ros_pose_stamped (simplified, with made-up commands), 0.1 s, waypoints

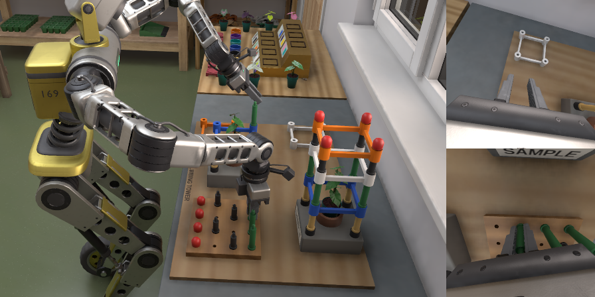R 445 -357 48, 0 0 -100, 8 -100 0, 14. L 550 102 147, 66 -12 -74, -18 -98 0, 30. Base. Camera 221 -1229 854, 13 82 -56, 99 -14 3
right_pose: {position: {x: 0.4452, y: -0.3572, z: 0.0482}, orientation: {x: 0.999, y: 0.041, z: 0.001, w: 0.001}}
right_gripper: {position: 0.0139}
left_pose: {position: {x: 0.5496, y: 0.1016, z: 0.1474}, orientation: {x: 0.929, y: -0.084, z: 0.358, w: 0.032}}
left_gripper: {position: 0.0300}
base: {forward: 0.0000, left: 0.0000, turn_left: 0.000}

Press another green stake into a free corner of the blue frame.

right_pose: {position: {x: 0.4368, y: -0.3458, z: 0.0972}, orientation: {x: 0.999, y: 0.034, z: -0.001, w: -0.003}}
right_gripper: {position: 0.0000}
left_pose: {position: {x: 0.5503, y: 0.1020, z: 0.1472}, orientation: {x: 0.930, y: -0.089, z: 0.355, w: 0.031}}
base: {forward: -0.0002, left: -0.0001, turn_left: 0.000}
